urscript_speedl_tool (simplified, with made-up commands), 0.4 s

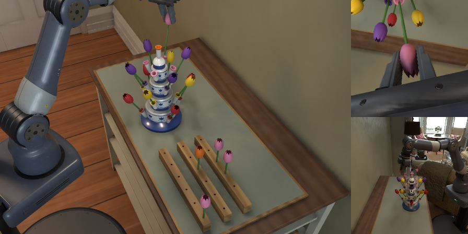R -24 666 1180, 22 98 4, -77 15 63, 24. Base. Camera 1075, 0 70 71, 100 0 0

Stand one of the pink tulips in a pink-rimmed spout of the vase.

speedl(in_tool([0.018, 0.001, 0.037, 0.03, 0.04, -0.01]), a=5)
rq_move(206)
set_base([0.000, 0.000, 0.000])
